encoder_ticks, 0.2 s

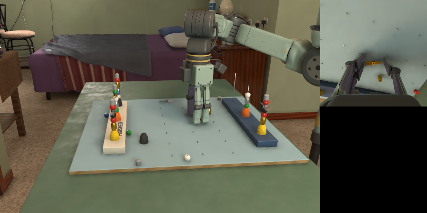R joints 60 100 -76 123 -74 96 -130, 611 22 31, 0 0 -100, 26 -97 0, 54. Torso joints 600. Base. Camera 774 783 355, -7 -93 -37, -100 8 0
2731,3182,1187,3453,1205,3142,573,54,600,0,0,2048

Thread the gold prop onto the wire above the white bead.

2731,3182,1186,3453,1204,3142,573,38,600,0,0,2048
